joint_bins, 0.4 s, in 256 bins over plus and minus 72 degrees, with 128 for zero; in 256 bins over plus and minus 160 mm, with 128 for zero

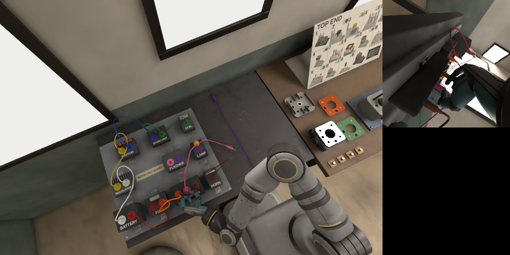R joints -6 65 55 132 13 -88 -124, 366 334 73, 95 -11 -30, 13 99 4, 7, tips 12 25 90, 15 54 92, 6 37 55. Torso joints 584. Base. Camera 287 291 901, 35 -9 -93, -41 -91 -6

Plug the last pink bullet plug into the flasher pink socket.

143 118 153 140 143 132 129 26 129 127 129 129 128 128 128 128 131 128 128 128 128
